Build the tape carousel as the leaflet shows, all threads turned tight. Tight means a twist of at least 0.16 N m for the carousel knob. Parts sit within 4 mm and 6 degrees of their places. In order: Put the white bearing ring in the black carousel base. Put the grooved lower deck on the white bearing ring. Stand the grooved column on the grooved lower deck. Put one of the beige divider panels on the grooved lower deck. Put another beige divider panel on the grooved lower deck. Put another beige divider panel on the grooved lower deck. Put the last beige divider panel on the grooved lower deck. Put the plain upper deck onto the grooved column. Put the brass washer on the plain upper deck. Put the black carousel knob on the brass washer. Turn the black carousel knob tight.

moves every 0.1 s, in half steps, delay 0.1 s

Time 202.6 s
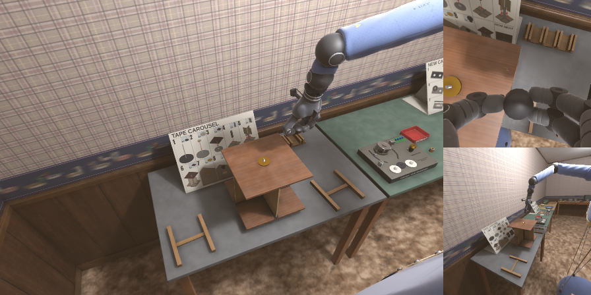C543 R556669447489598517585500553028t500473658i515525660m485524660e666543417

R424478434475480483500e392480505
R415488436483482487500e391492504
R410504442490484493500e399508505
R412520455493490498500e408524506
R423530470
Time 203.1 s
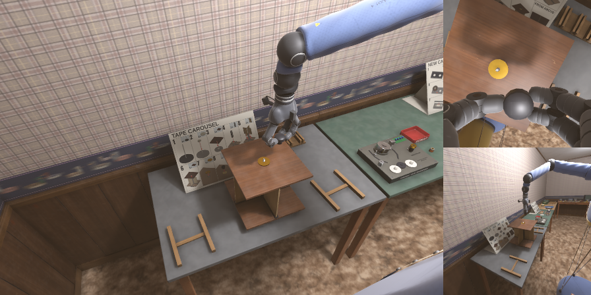C543 R536667431499600501575500566028t500473658i515525660m485524660e640538418

R443532483500498500500
R465522493
R483508497500500500500
hold
hold
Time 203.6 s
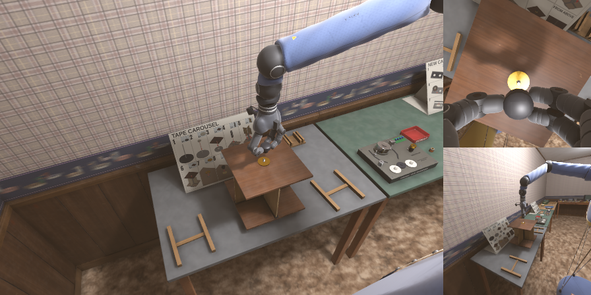C543 R525673428500600500574500567028t500473658i515525660m485524660e626543419

hold
R496514501
R495530504
R495538504
R496532501
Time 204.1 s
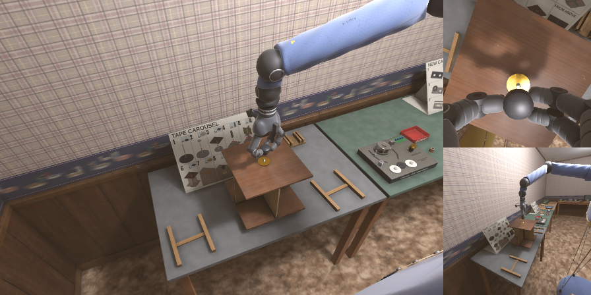C543 R525677429500600500574501567028t500473658i515525660m485524660e625546419

R496526498
R498520497
hold
R499502498
R499498498
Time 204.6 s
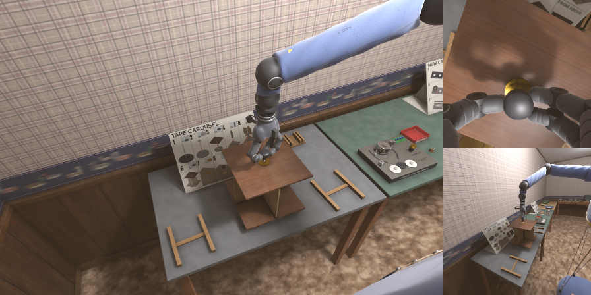C543 R524683429499600500574501567028t500473658i515525660m485524660e624550420

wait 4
R498498497
hold
hold
hold
R499502498
R499508498
R499510498
R499508498
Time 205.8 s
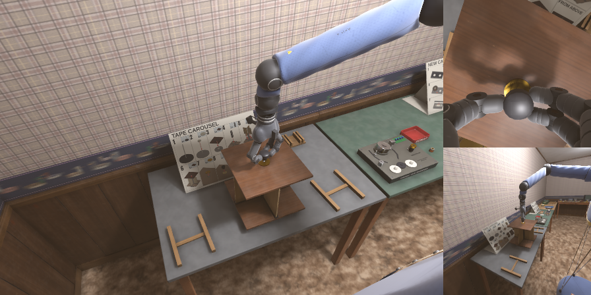C543 R524684429499600500574501567028t500473658i515525660m485524660e624551421

R499508498
R498508497
R498504497
hold
hold
R499500498500542500500t500509497i500491496
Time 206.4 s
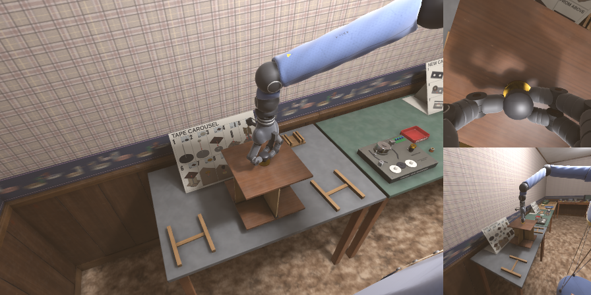C543 R524686429499600500574500567028t500473658i515524659m485524660e623553421

R499500498500584500500i500492496m500492496
R500502497500600500500t500508497i500492497m500492497e513542510
R500502497500604500500i500493497m500493497
R499500496499604498500
R499502496497604500500
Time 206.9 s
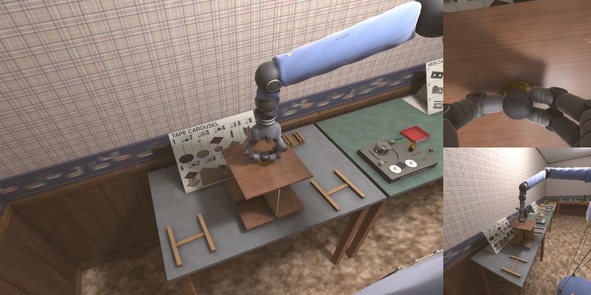C543 R524686430499600500600501507029t500473658i515524659m485524660e626560423

R499502496500604500500e510542507
R499500496500602500500t500508498
R499500496499604498500
R499502496499602498500
R499502496499602498500e502534503
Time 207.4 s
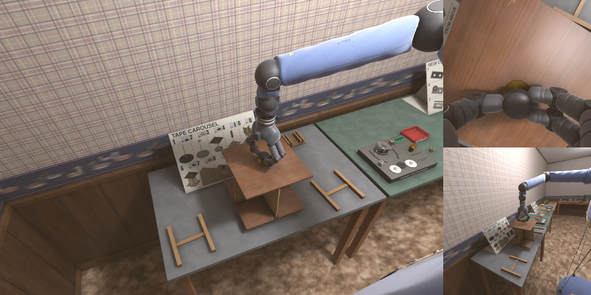C543 R524686430499600500564500423029t500472658i515524659m485524660e629570425

R498500494500604500500
R498502494500602500500
R498502494499600498500
R498502494497598500500e501516502
R498502494499594498500e494490499
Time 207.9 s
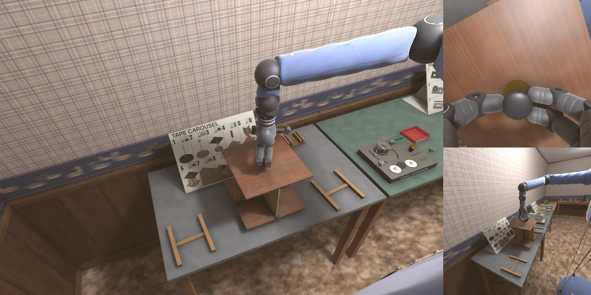C543 R524686430499600500476500403029t500472658i515524659m485524660e630578425

R498500494500592500500
R498500494500590500500e500520500
R498502494498590501500e500510500
R496500495498592501500e500492500
R496500495498596501500
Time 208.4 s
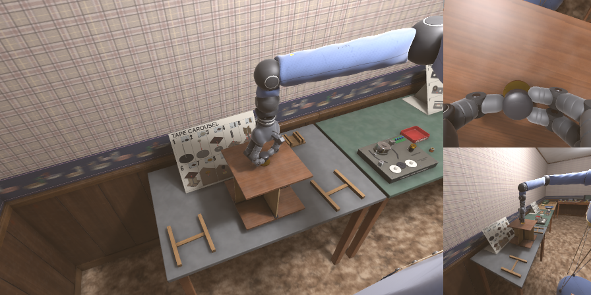C543 R525686430499600500412500453029t500472658i515524659m485524659e630578425

R496500495500598500500e504518502
R496500495500592500500e497494500
R496500495500590500500e500490500
R496500495498592501500
R498500497498596501500e503530500
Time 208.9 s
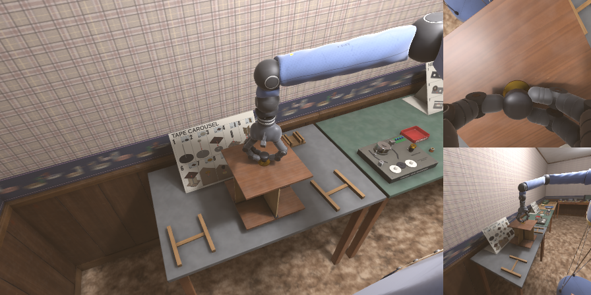C543 R525686429500600500407499536029t500472658i515524659m485524660e630576425

R498500497500572500500
R498500497500534500500
hold
hold
Rt500506498i500496499m500495499
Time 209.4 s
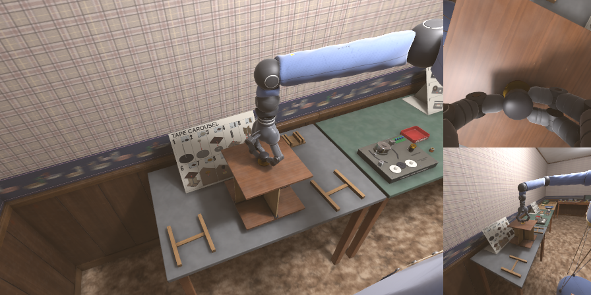C543 R525686429499600499435500576029t500473658i515524659m485524659e631580426

Rt500502500i500499500m500499500
Rt500499500i500501500m500501500
Rt500497500i500502500m500502500
Rt500496500i500503500m500503500
Rt500495501i500505500m500505500
Rt500495500i500507500m500508500
Rt500497500m500506500
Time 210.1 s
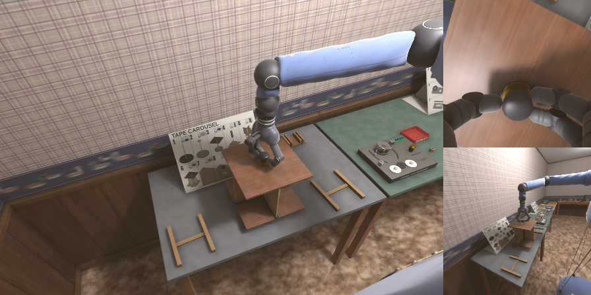C543 R524687429499600500435500576039t500468659i515529660m485529660e631581426

R498498497500496500500m500503500
R499500498500484500500e494476499
R499500498502464499500e488452497
R499496498503436500500
R499500496500412500500e495470496
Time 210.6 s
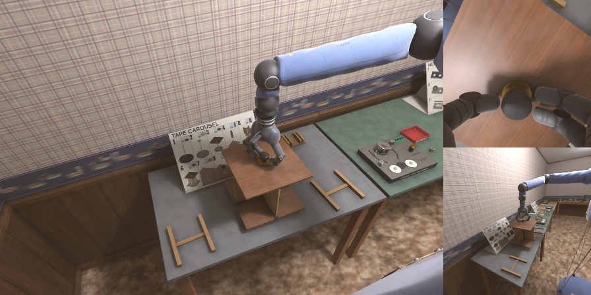C543 R524687429500600500422500563045t500465659i515533660m485533660e629575425

R500496500500400500500
R499498498500398500500e489466496
R498498497500400500500
R496496498501398502500
R498498497501398502500e488470494
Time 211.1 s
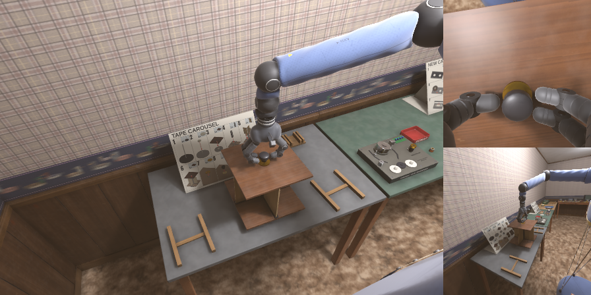C543 R525687429500600500403499477045t500465659i515533660m485533660e627566424

R499496498500398500500
R499496498502404499500e484466492
R499498498501412502500
R498496497501412502500
R499498496500406500500e489486496
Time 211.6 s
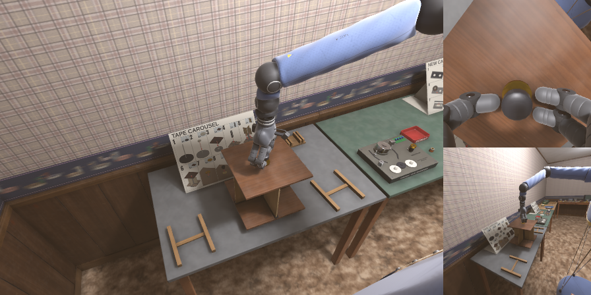C543 R525687430499600500456499410045t500465659i515533660m485533660e625557422

R498496497502402499500
R499498498502400499500e483470490
R498498497501398502500
R498498497501400502500e480464487
R499496498500400500500
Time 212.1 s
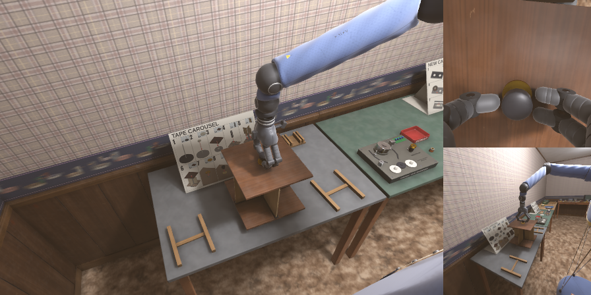C543 R524687429499600500544500410045t500465659i515533660m485533660e621549420

R497494500502396499500
R497498500503394500500e474460482
R498498497501394502500
R498496497500394500500
R500496497500396500500e469462478
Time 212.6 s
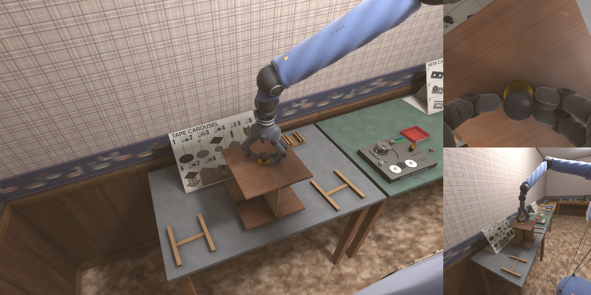C543 R524687430499600500599501485045t500465659i515533660m485533660e614537415

R499498498501394502500
R498498497501394502500
R498498497502394499500
R499496498502394499500e457464469
R498496497501398502500
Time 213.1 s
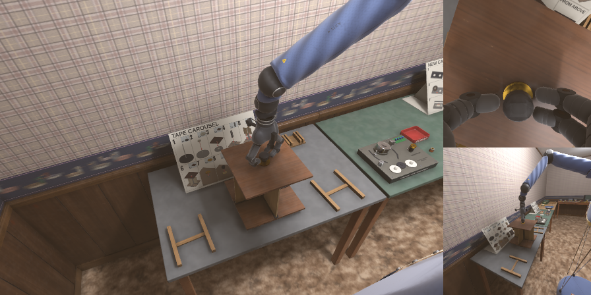C543 R524687430500600500567500574045t500465659i515533660m485533660e606526408

R499496498501434502500
R499498498500476500500
R499498498500496500500
R499498498
Rt500501500i500497501m500497500
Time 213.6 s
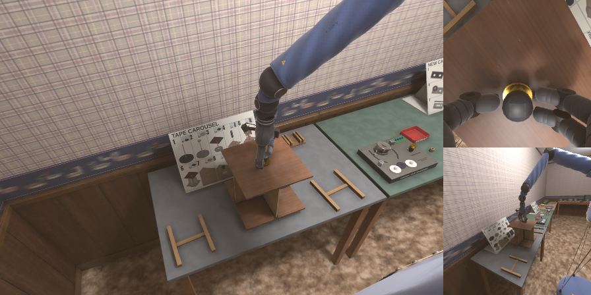C543 R524687430499600500533500594045t500465659i515533660m485533660e600521404

Rt500503500i500496501m500495500
Ri500495500
Rt500506500i500495500m500495500
Rt500505500i500495500m500495500
Rt500504500i500495500m500495500
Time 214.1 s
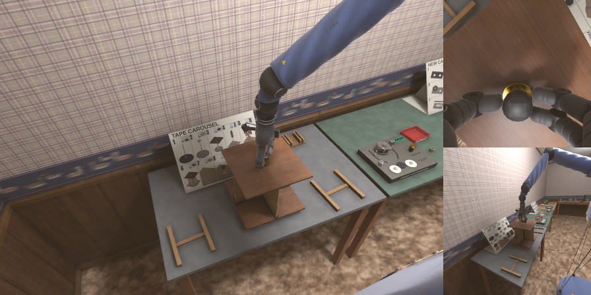C543 R524687429499600500534500594035t500470659i515528660m485527660e601521404

Rt500498500i500495500m500501500
Ri500495500m500501500
Rt500501499i500499499m500498499
Rt500505498i500497498m500495498
R498498497500504500500t500506498i500497498m500494498
R498498497500538500500t500506498i500496498e533540531
R499498496500578500500i500495498m500495498
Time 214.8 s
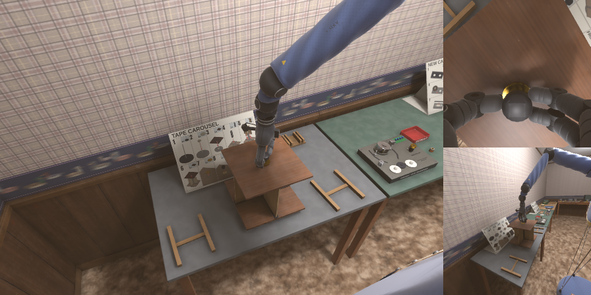C543 R525687430499600500535501594031t500471658i515524660m485526660e601521404

R500498497499600498500t500506498m500493498
R499498496499604498500t500506497i500494497m500492497
R499498496500606500500t500507497i500493497
R498498494500604500500
R498498494499604498500t500509497i500492498m500491497
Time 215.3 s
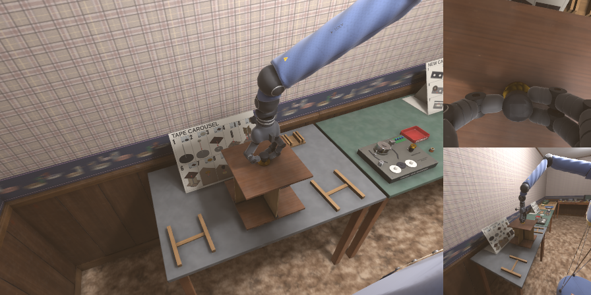C543 R524687430499600500593501536030t500472658i515523659m485525660e612534413

R498498494499606498500e521546522
R498498494500606500500
R498500494500604500500
R498500494500604500500e517548517
R495500494499604498500
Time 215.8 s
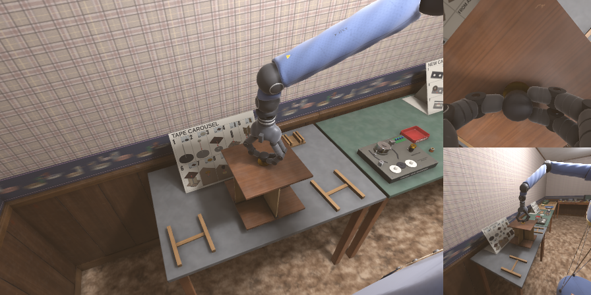C543 R525687430499600500583501445029t500472658i515522660m485525660e620545419

R495500494499606498500
R495500494500606500500e515548514
R496500495500602500500e509534508
R495500496499596498500e504522505
R495500496499592498500
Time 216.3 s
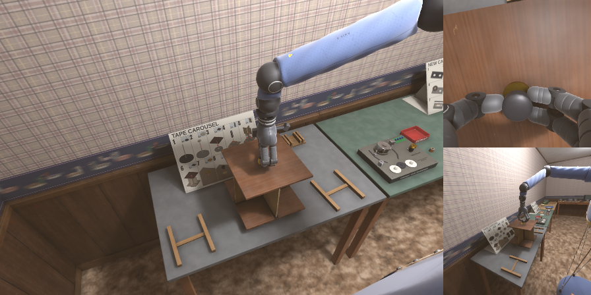C543 R525687430499600500503500400029t500472658i515522660m485525660e625555422

R495500496500592500500
R495500496500596500500e512540509
R496500498500598500500
R496500498497602500500e508538507
R494500499497600500500
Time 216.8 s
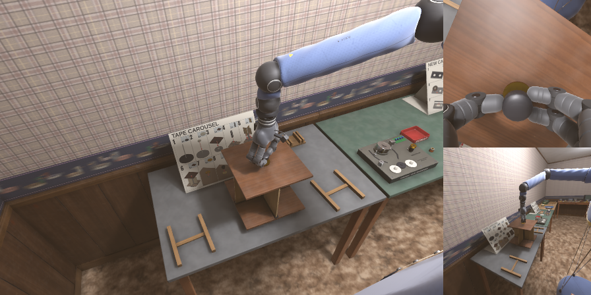C543 R525687429499600500426500433029t500472658i515522660m485525660e627563424

R494500499500600500500
R497500500500600500500
R497500500499602498500e505532504
R497500500499600498500
R497500500500600500500
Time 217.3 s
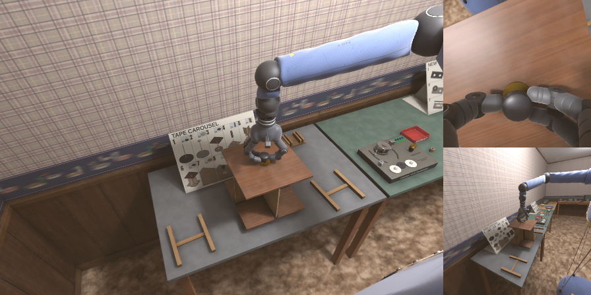C543 R524687429499600500402499518029t500472658i515522660m485525660e629572425

R500500500500600500500
R500500500500572500500e507522502
R500500500500532500500
hold
hold
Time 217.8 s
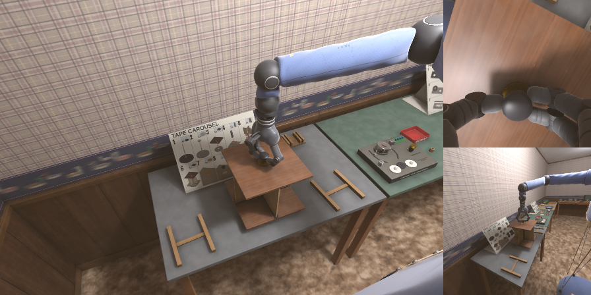C543 R524687429499600500435499576029t500472658i515522660m485525660e630578425

Rt500508497i500494498
Rt500504499i500497499m500496499
Rt500499500i500501500m500501500
Rt500498500i500502500m500502500
Rt500497500i500503500m500503500
Rt500496500i500504500m500504500
Rt500493502i500509500m500507500
Rt500495500i500510499
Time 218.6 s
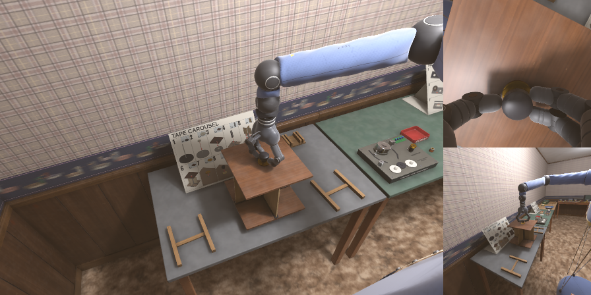C543 R525687430499600500435499576037t500468659i515527661m485529660e631578425

Rt500499500i500506500
R496498495500488500500t500501499i500501500e494488499
R498498497500472500500i500499500e488464497
R499498498500446500500e486454495
R499498498500420500500
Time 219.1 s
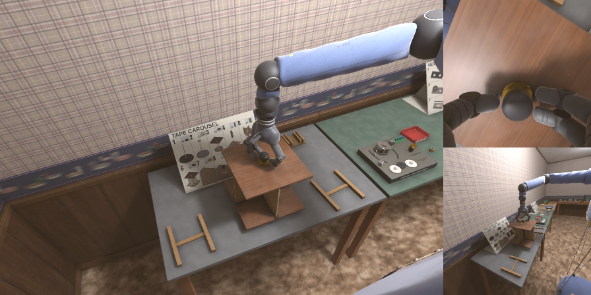C543 R524687429499600500425500566046t500465659i515533660m485533660e630574425

R498498497500404500500e489470496
R499496498501400502500
R499498498501398502500e488466494
R499496498503400500500
R498496497502398499500
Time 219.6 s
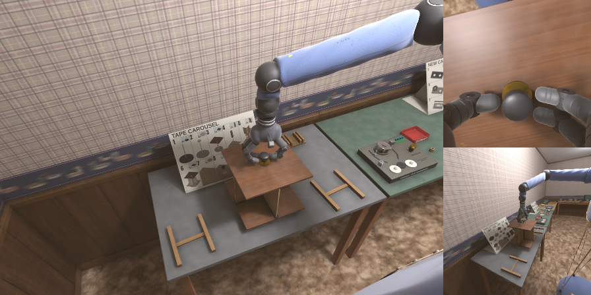C543 R525687430499600500401499484046t500465659i515533660m485533660e627564424

R498496497500398500500e484466492
R498498497500400500500
R499496498501408502500e492486496
R499498498501412502500
R499498498501410502500
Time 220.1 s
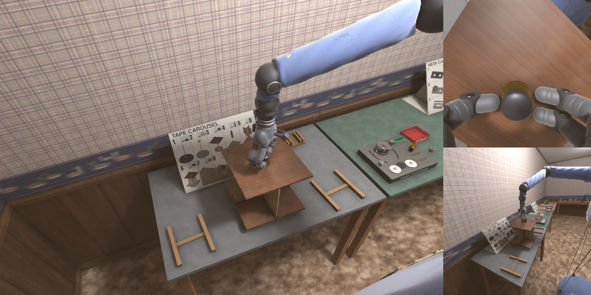C543 R524687429499600500451499413046t500465659i515533660m485533660e624556422

R498498497502404499500
R496498495502400499500e475462486
R498496497502400499500
R499496498501398502500
R499496498501396502500e477464485
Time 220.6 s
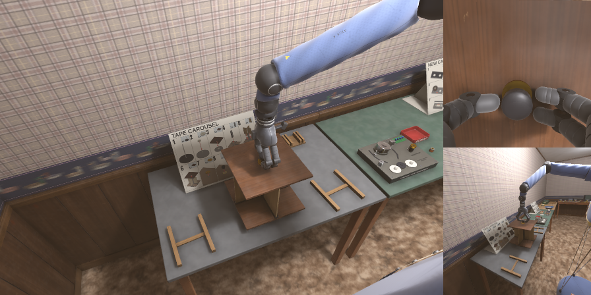C543 R524687429500600500537500407046t500465659i515533660m485533660e620547419

R500498500501394502500
R498496497502394499500
R498498497502394499500e466460478
R498496497500394500500
R498496497500392500500
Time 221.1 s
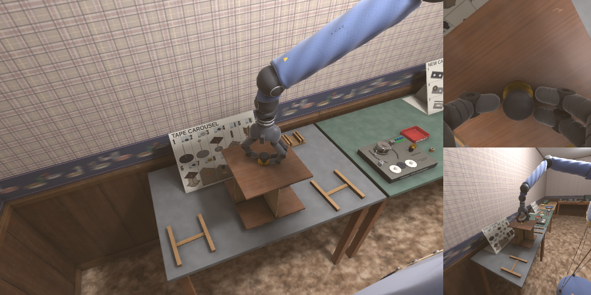C543 R525687430500600500598500479046t500465659i515533660m485533660e613535414

R499498498501394502500e465464476
R499498498501394502500
R499496498501396502500
R498498497502394499500
R498496497503392500500
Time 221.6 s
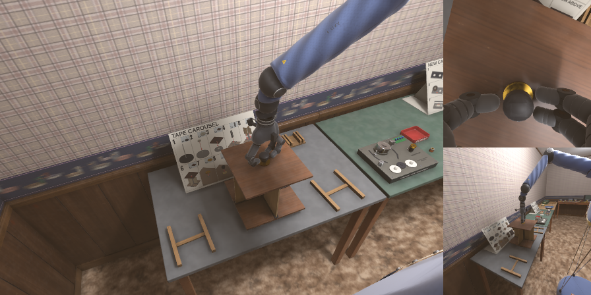C543 R524687429499600500572501570046t500465659i515533660m485533660e604524406

R498496497500420500500e465480476
R499496498500464500500
hold
hold
Rt500499500i500499500m500499500
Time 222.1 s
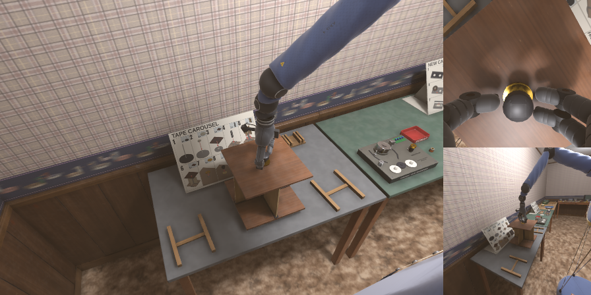C543 R524687429499600500533500594046t500465659i515533660m485533660e597519401

Rt500503500i500495500m500495500
hold
Ri500495500m500495500
Rt500506500i500495500m500495500
Ri500495500m500495500
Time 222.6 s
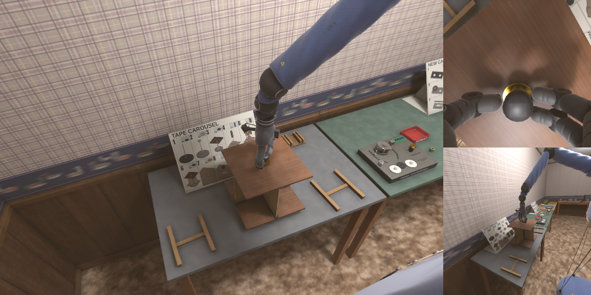C543 R524687429499600500533500594038t500468659i515528660m485528660e597519401

Ri500495500m500499500
Rt500498500i500495500
Rt500499499i500500499m500498499
Rt500503498i500498498m500495498
Rt500507497i500495497m500493497
R498498497500526500500
R498498497500568500500m500493498e537538533
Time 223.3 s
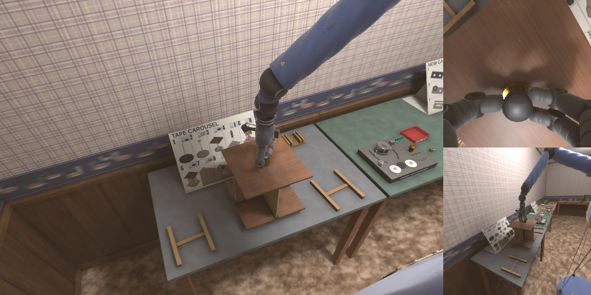C543 R525687430499600500535500594030t500472658i515523659m485526660e597519401

R500498497500598500500t500506498i500494499e561562552
R500498497500606500500t500507497i500493498m500492497
R500498497497608500500t500508497m500491497
R498498494499606498500
R498498494500606500500
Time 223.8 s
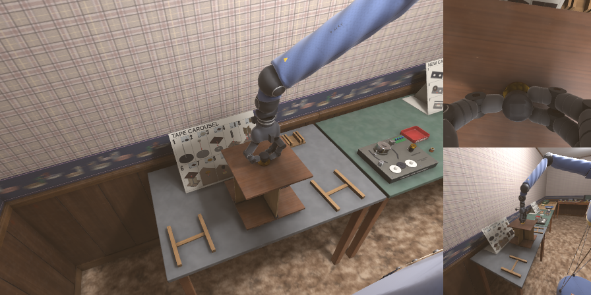C543 R525687430499600499595501532029t500472658i515523660m485525660e610530411

R498498494500606500500e528546524
R498498494499606498500
R498498494499606498500
R498498494500606500500e521548519
R498500494500604500500
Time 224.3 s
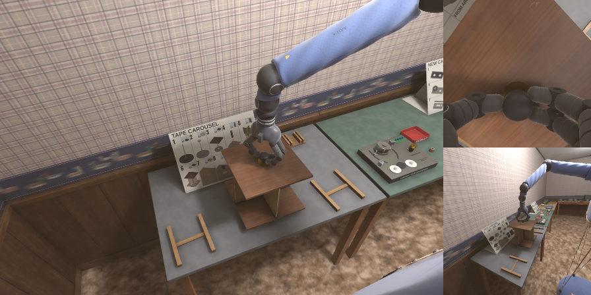C543 R525687430499600500580500440029t500472658i515523660m485525660e618542417

R496498495500604500500
R496500495499604498500e513548515
R496500495499602498500
R495498496499598498500
R495498496500590500500e505528506
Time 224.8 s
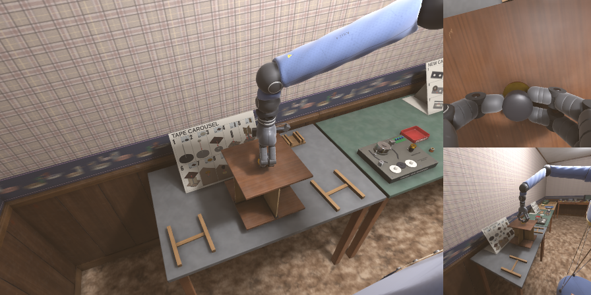C543 R525687430499600500498500400029t500472658i515523660m485525660e623553421

R495498496500592500500e501520504
R495498496500598500500
R495500496499604498500e509538508
R496500498499602498500
R496498498499600498500
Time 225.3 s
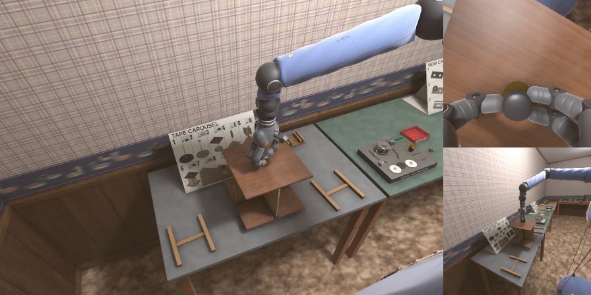C543 R525687429499600500421499439029t500472658i515523660m485525660e626561423

R496498498500598500500e510542507
R497500500500600500500
R497500500500602500500e506538505
R497500500499602498500
R497498500499600498500e505534504
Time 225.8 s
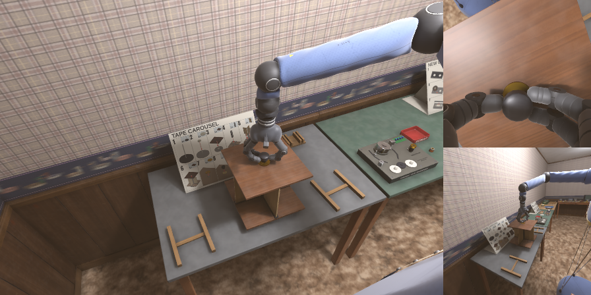C543 R524687429499600500403499525029t500472658i515523660m485525660e629570425

R499500498500600500500
R499500498500576500500
R500498500500536500500
hold
hold
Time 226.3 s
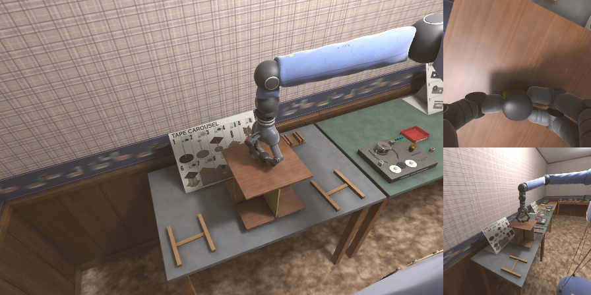C543 R524687429499600500436500577029t500472658i515523660m485525660e630577425

Rt500506497i500495498m500494497
Rt500502499i500499499m500498499
Rt500499500i500501500m500501500
Rt500498500i500502500m500502500
Rt500497500i500504500m500504500
Rt500496500i500505500m500505500
Rt500493502i500510500m500507500
Rt500497500i500507500m500505500
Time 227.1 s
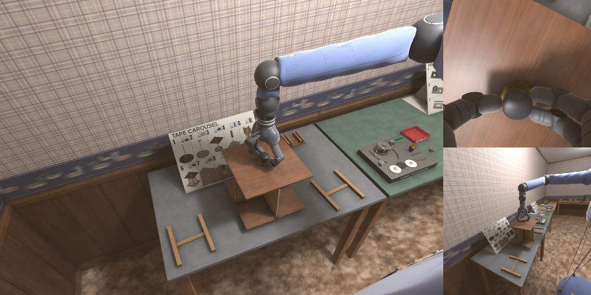C543 R525687430499600500436500577038t500468658i515528660m485529660e630577425

R498498497500496500500e497492500
R498500497500482500500i500501500e490470497
R498498497500462500500e486456495
R498498497502434499500e488454494
R498496497501412502500
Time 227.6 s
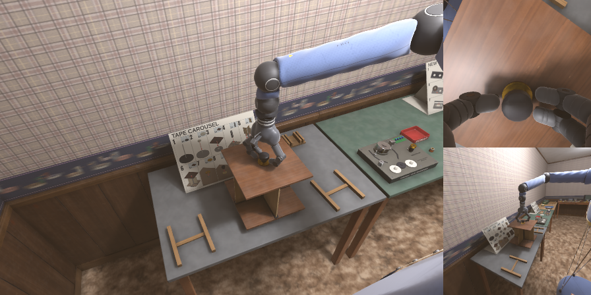C543 R524688429499600500422500562046t500465658i515533660m485533660e629571425

R499498498501402502500e491466494
R499496498500398500500
R498498497502400499500
R498498497500400500500e485472493
R499496498500404500500
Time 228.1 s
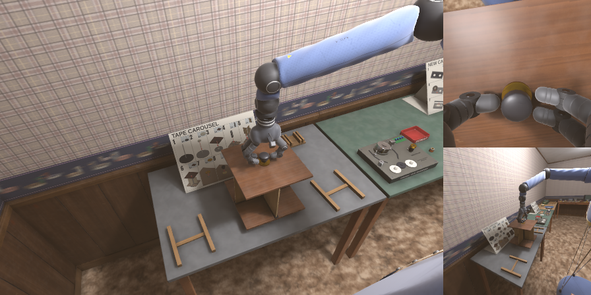C543 R524688429500600500403500476046t500465658i515533660m485533660e626561423

R500496500501410502500
R498498497501412502500e495486496
R498498497500406500500
R498498497502404499500
R498498497503400500500e482466489
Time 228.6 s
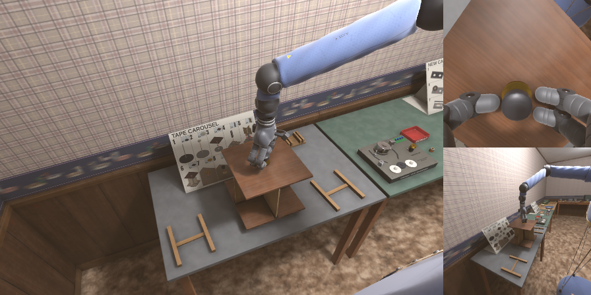C543 R525688430499600499455499411046t500465658i515533660m485533660e623554421

R498496497501398502500
R499494498500398500500e477460485
R499496498500394500500
R496498498503394500500
R497498500501394502500e471462481
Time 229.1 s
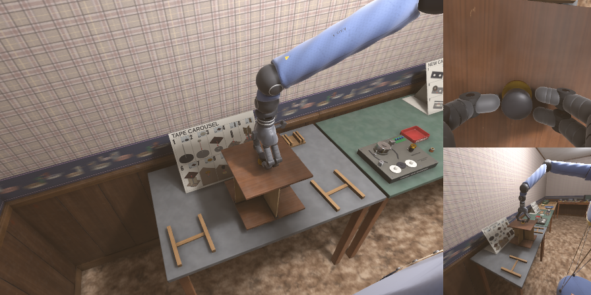C543 R525687429500600500546500411046t500465658i515533660m485533660e618543417

R498498497500394500500
R499496498501392502500
R498496497503392500500e468462477
R499496498503392500500
R498496497500394500500
